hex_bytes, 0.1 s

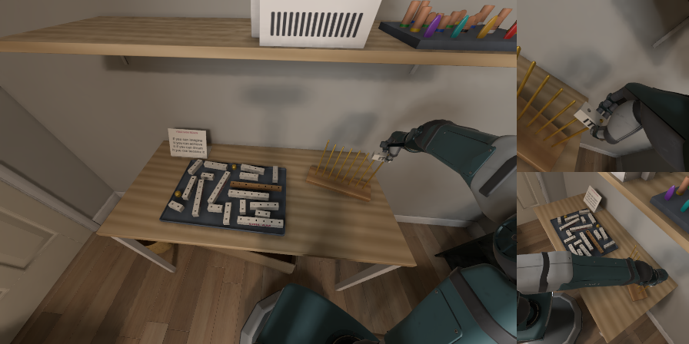R 481 441 471, 13 99 11, 38 -15 91, 20, tips 14 29 124, 24 65 125, 6 65 125. Base. Head 35 49. Camera 1437, 0 75 66, 100 0 0

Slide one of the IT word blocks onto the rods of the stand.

8027F2841809823834F0E8007F1800800800800800800800800800800800800
